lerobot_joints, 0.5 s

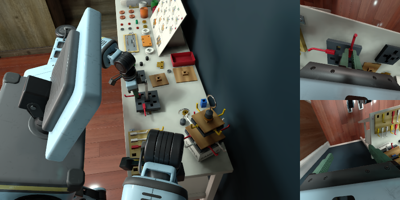R joints 154 44 -95 112 -55 100 -110, 389 -189 1182, 0 0 -100, 0 100 0, 110. L joints 125 93 -108 134 78 -78 42, 353 408 918, 16 0 -99, 0 100 0, 11. Torso joints 425. Base. Camera 342 -451 1837, 6 66 -75, 99 -13 -3
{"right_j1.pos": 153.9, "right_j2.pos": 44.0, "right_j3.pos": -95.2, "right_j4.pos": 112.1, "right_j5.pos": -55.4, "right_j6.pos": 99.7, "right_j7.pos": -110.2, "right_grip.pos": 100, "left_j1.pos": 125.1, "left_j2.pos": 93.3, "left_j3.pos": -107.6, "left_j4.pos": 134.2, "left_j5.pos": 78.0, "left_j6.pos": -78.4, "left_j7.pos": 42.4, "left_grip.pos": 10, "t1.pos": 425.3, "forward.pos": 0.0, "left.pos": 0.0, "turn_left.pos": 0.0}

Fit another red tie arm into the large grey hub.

{"right_j1.pos": 153.9, "right_j2.pos": 44.0, "right_j3.pos": -95.2, "right_j4.pos": 112.1, "right_j5.pos": -55.4, "right_j6.pos": 99.7, "right_j7.pos": -110.2, "right_grip.pos": 100, "left_j1.pos": 123.4, "left_j2.pos": 93.0, "left_j3.pos": -108.7, "left_j4.pos": 133.9, "left_j5.pos": 76.2, "left_j6.pos": -76.4, "left_j7.pos": 42.9, "left_grip.pos": 0, "t1.pos": 425.3, "forward.pos": 0.0, "left.pos": 0.2, "turn_left.pos": 0.0}
